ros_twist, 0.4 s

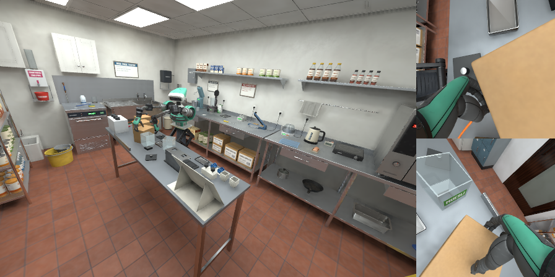R 621 -35 1034, -31 -7 -95, 92 23 -32, 80, tips 15 -6 125, 23 90 127, 6 90 126, -10 40 66, -21 39 60. L 421 -81 913, 27 -53 -81, 37 -72 59, 0, tips 13 -39 123, 27 -51 124, 6 -49 125, -11 -43 56, -22 -42 51. Base. Camera 1564 1535 1679, -77 -50 -38, -57 81 9

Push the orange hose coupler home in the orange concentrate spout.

right_twist: {linear: {x: 0.005, y: 0.000, z: 0.015}, angular: {x: 0.00, y: 0.00, z: 0.00}}
right_gripper: {position: 0.062}
right_thumb: {thumb_x: 0.000, thumb_y: 0.000, thumb_z: 0.000}
right_index: {index_x: 0.000, index_y: 0.015, index_z: -0.001}
right_middle: {middle_x: 0.002, middle_y: 0.014, middle_z: 0.001}
right_ring: {ring_x: 0.000, ring_y: 0.000, ring_z: 0.000}
right_little: {little_x: 0.000, little_y: 0.000, little_z: 0.000}
left_twist: {linear: {x: -0.003, y: 0.002, z: -0.001}, angular: {x: 0.00, y: 0.00, z: 0.00}}
left_gripper: {position: 0.000}
left_thumb: {thumb_x: -0.010, thumb_y: 0.066, thumb_z: 0.038}
left_index: {index_x: 0.006, index_y: -0.038, index_z: 0.014}
left_middle: {middle_x: 0.004, middle_y: -0.055, middle_z: 0.022}
left_ring: {ring_x: 0.001, ring_y: 0.006, ring_z: 0.013}
left_little: {little_x: 0.001, little_y: 0.005, little_z: 0.013}
cmd_vel: {linear: {x: 0.000, y: 0.000}, angular: {z: 0.000}}
